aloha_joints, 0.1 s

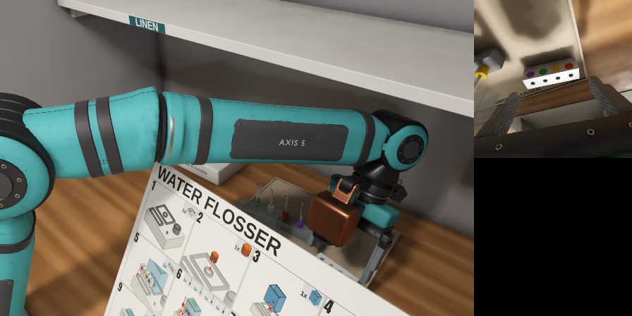R joints 35 15 88 -10 100 154, 576 -415 925, -40 7 -91, -16 -99 0, 101. Camera 92 -566 1456, 65 51 -56, 62 -79 0
[0.617, 0.255, 1.528, -0.181, 1.738, 2.690, 0.92]

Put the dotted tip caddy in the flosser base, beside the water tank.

[0.617, 0.256, 1.547, -0.181, 1.717, 2.693, 0.92]
